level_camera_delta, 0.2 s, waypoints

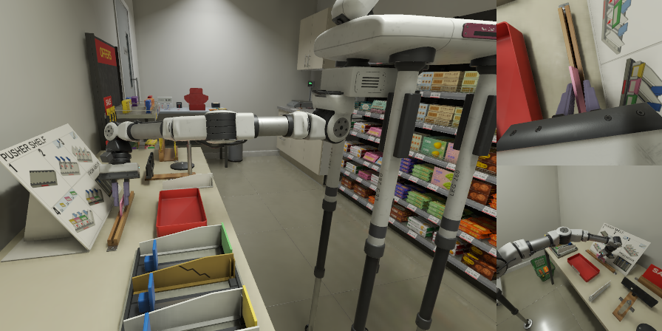R -390 377 779, 11 91 -39, -97 1 -26, 18. Base. Camera 404, 1 30 95, 100 -3 0

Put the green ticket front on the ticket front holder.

R500494500 B500500500
